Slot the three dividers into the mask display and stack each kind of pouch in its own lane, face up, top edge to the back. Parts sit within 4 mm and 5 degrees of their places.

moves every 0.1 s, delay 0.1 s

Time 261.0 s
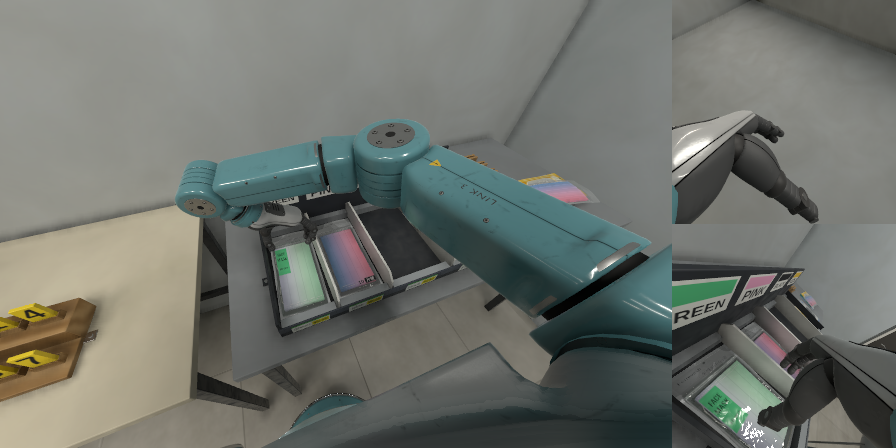C547 R473609332500600500593500536068t515505625i521588625m504588625e520548319 L418456241518475595596524489096t515512623i521394624m504394625e377513210 E480548

B500467500
B499458500
B499451500
B499444500
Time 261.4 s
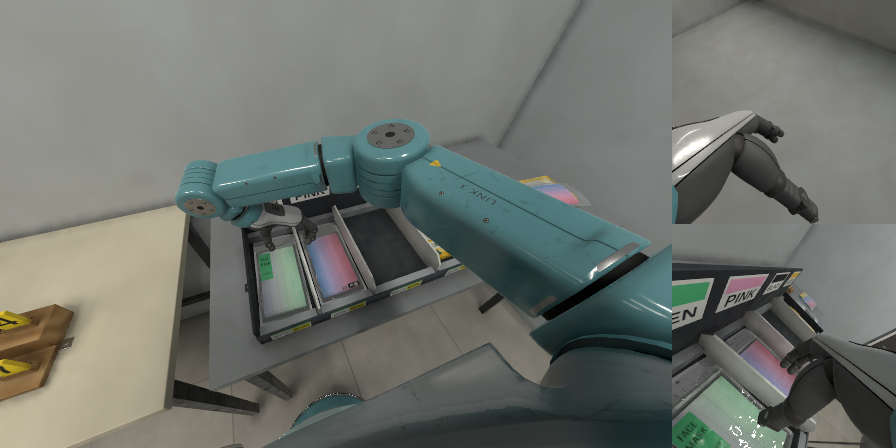C548 R473609332500600500593500536068t515505625i521588625m504588625e522548319 L418456241518475595596524488096t515512623i521394624m504394625e379513210 E480548

B499440500
B499437500
B500435501
B500436501
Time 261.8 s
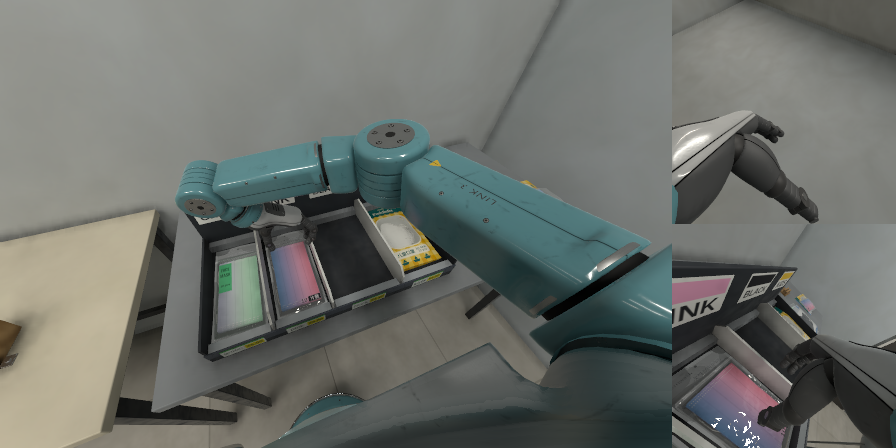C548 R473609332500600500593500536068t515505625i521588625m504588625e519548318 L418456241518475595596524488096t515512623i521394624m504394625e376513209 E480548

B499439500
B499443500
B499448500
B499455500
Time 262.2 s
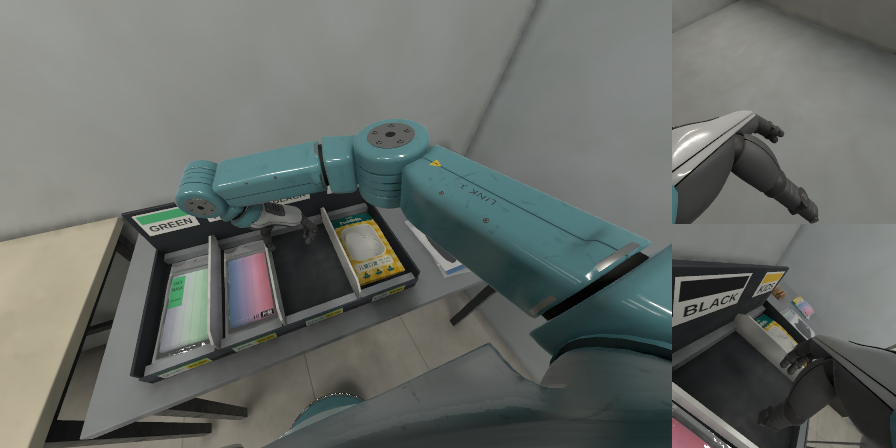C548 R473609332500600500593500536068t515505625i521588625m504588625e521548319 L418456241518475595596524489096t515512623i521394624m504394625e378513210 E480548

B500463500
B500472500
B500483500
B500493500
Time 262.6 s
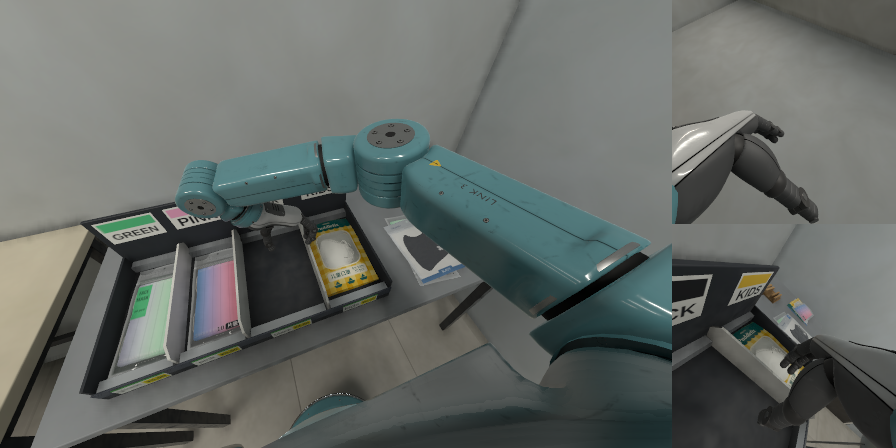C548 R473609332500600500593500536068t515505625i521588625m504588625e519548318 L418456241517476595596524489096t515512623i521394624m504394625e376513209 E480548

hold
hold
hold
hold
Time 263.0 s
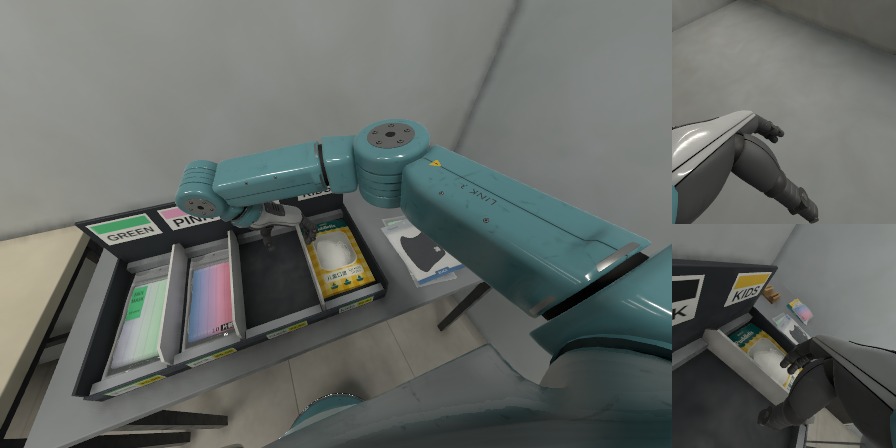C547 R473609332500600500593500536068t515505625i521588625m504588625e519548318 L418456241517475595596524489096t515512623i521394624m504394625e376513209 E480548

hold
hold
R507500502500498500500t500497500i500503500m500503500
R517501506500496500500t500492500i500509500m500509500e517492510
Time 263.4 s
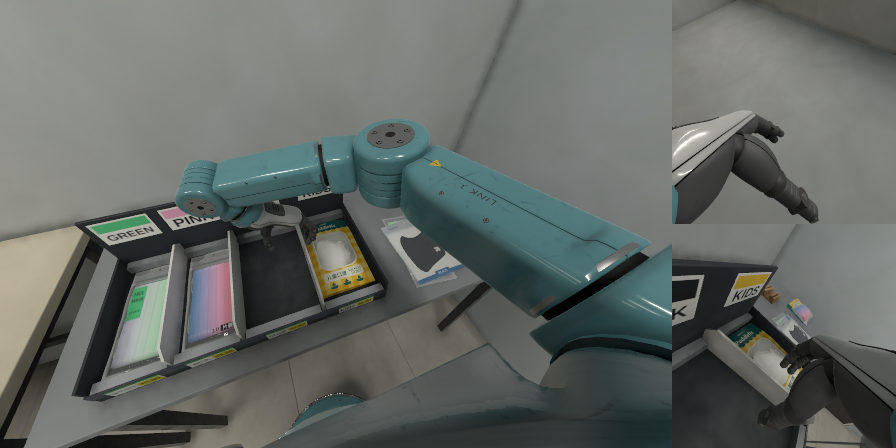C548 R474609332500600500593500537069t515505625i522589625m504589625e520548319 L418456241518475595596524489096t515512623i521394624m504394625e376513209 E480548

R531502511500492500500t500487499i500514500m500514500e529479515
R542502514500489499500t500488499m500512500e538475516
R551502517500487499500e548480516
R555503518500486499500e554479513
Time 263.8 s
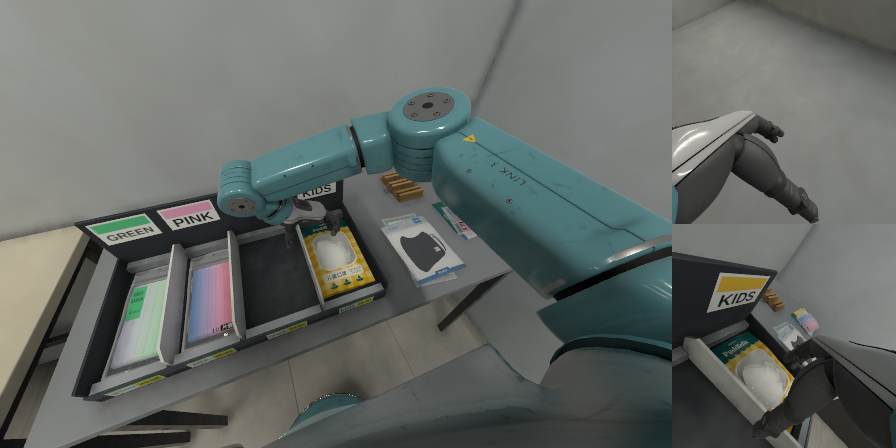C548 R488610337501600500588499548096t515491624i522603625m504602625e530542324 L418456241518475595596524488096t515512623i521394624m504394625e376513209 E480548

R557504519500485500500e557480509
R557503519500485499500e558483504
R557503518500486499500e563495500
R557503518500486499500e564500495
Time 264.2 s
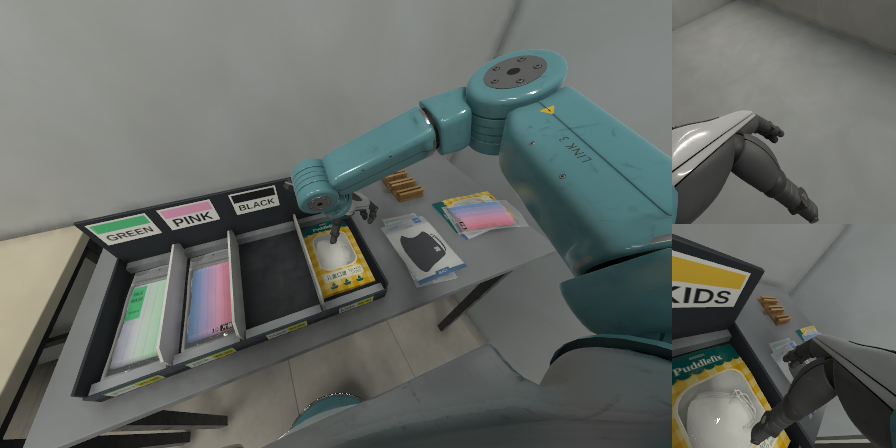C548 R515612347501600501573499568096t515490624i522603625m504603625e562533328 L418456241518475595596524488096t515512623i521394624m504394625e376513209 E480548

R557504519501485499500e562498489
R556503519501485500500e564503482
R556503518500485500500e569513474
R557503519500486499500e568518467
